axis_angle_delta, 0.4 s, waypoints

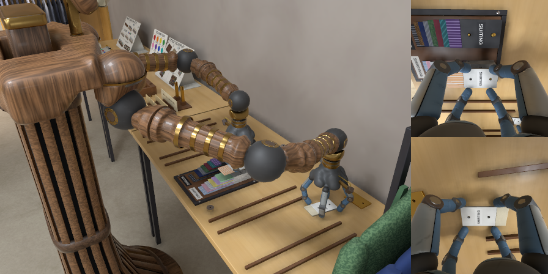R 710 -517 18, 0 0 -100, -58 81 0, 92, tips 0 -56 179, 56 0 179, 0 56 179, -55 0 179. L 538 -195 93, 1 1 -100, 73 68 1, 67, tips 0 43 178, 44 4 178, -3 -43 178, -42 -4 178. Base. Camera -183 -1224 928, 42 76 -49, 86 -50 -4

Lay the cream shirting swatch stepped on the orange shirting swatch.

right position: 0.0 0.0 -0.1; rotation: 0.73 0.43 -0.54 0.1; gripper: 7.1; thumb: 0.0 0.8 0.0; index: -0.8 0.0 0.0; middle: 0.0 -0.9 0.0; ring: 0.8 0.0 0.0
left position: 0.0 -0.2 -1.0; rotation: 0.99 -0.10 -0.10 3.3; gripper: 5.2; thumb: 0.0 -0.5 -0.2; index: -0.8 -0.4 -0.2; middle: 0.3 0.7 -0.2; ring: 0.8 0.4 -0.2
base: 0.0 0.0 0.0
